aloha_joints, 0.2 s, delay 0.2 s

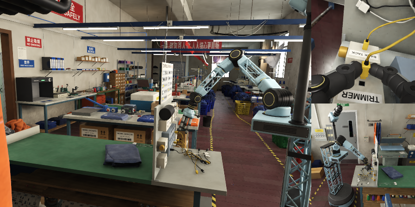R joints 43 52 44 112 -72 22 -68, 749 -62 214, 32 12 -94, -46 89 -4, 8, tips 0 -13 175, 30 94 176, 0 18 176, -30 95 176. Torso joints 707. Base. Camera 7 1655 702, 50 -85 -15, -86 -51 3
[0.749, 0.915, 0.769, 1.953, -1.261, 0.389, -1.179, 0.05, 0.000, -0.013, 0.175, 0.030, 0.094, 0.176, 0.000, 0.018, 0.176, -0.030, 0.095, 0.176, 0.707, 0.000, 0.000, 0.000]

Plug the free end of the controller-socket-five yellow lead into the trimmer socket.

[0.744, 0.919, 0.775, 1.942, -1.252, 0.398, -1.186, 0.00, 0.000, 0.008, 0.165, 0.030, 0.094, 0.176, 0.000, -0.013, 0.162, -0.030, 0.096, 0.176, 0.707, 0.000, 0.000, 0.000]
